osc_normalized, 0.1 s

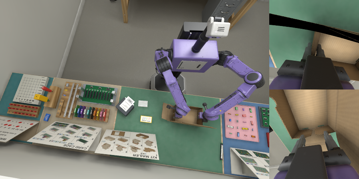R 498 -99 84, 0 1 -100, 99 -11 0, 67. L 518 121 34, 2 3 -100, -10 -99 -3, 21. Base. Camera 660 -410 1243, -29 -3 -96, -6 100 -2

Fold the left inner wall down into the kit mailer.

[0.000, 0.000, 0.000, 0.000, 0.000, 0.000, -0.45, 0.000, 0.002, 0.019, 0.000, 0.000, 0.000, 0.73, 0.000, 0.000, 0.000]
